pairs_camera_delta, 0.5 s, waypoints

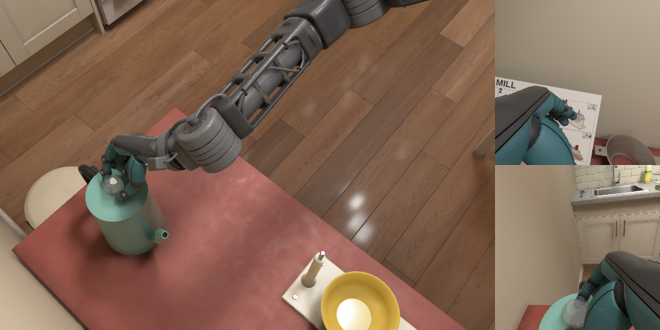R -228 37 795, -50 73 47, -64 -68 37, 15, tips 14 26 124, 15 66 125, 6 44 63, -10 43 55. L 323 273 516, -62 15 77, 32 -84 43, 96, tips 15 12 123, 21 -106 124, 4 -106 125, -13 -107 122. Camera 915, 2 -47 -88

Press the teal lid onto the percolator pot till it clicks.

R: position x=+0 y=-2 z=-2 rotation rx=-0.1 ry=+0.0 rz=+0.1 grip=+15 thumb thumb_x=+1 thumb_y=-11 thumb_z=+0 index index_x=+0 index_y=+11 index_z=+0 middle middle_x=+0 middle_y=-1 middle_z=+5 ring ring_x=+0 ring_y=-1 ring_z=+4 | L: position x=-1 y=+0 z=+0
